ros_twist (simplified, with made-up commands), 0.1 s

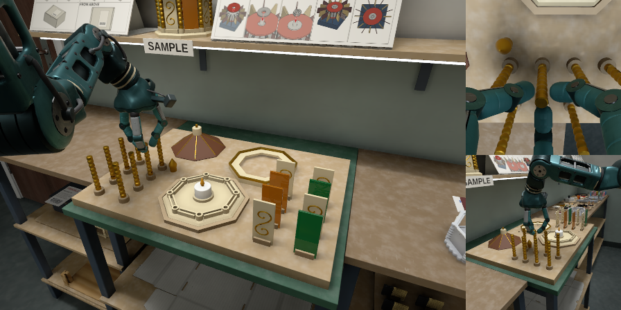R 474 -23 922, 0 0 -100, -60 80 0, 18, tips 0 -19 151, 14 8 151, -14 8 150. Base. Camera -156 -240 1242, 87 1 -49, 0 -100 -1

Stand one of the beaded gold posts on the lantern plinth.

twist: {linear: {x: 0.000, y: 0.000, z: 0.000}, angular: {x: 0.00, y: 0.00, z: 0.00}}
gripper: {position: 0.014}
thumb: {thumb_x: 0.000, thumb_y: 0.027, thumb_z: -0.018}
index: {index_x: -0.041, index_y: -0.028, index_z: -0.020}
middle: {middle_x: 0.044, middle_y: -0.030, middle_z: -0.025}
cmd_vel: {linear: {x: 0.000, y: 0.000}, angular: {z: 0.00}}
